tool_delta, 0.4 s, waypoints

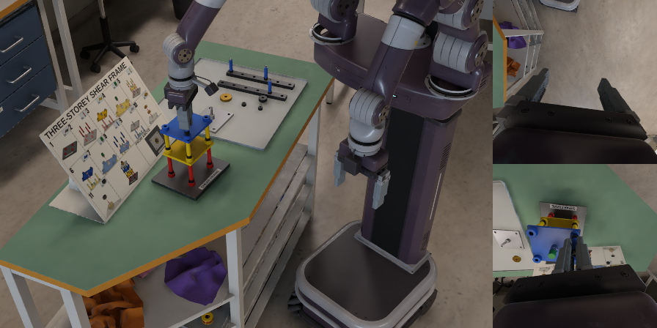R -182 1015 1368, -1 100 0, -27 0 -96, 11. L 228 956 1031, 0 100 0, 71 0 -70, 94. Base. Camera 2031, -1 65 76, 100 2 0

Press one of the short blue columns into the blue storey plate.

R500500508500500499489 L501500500500500500500 B500500500
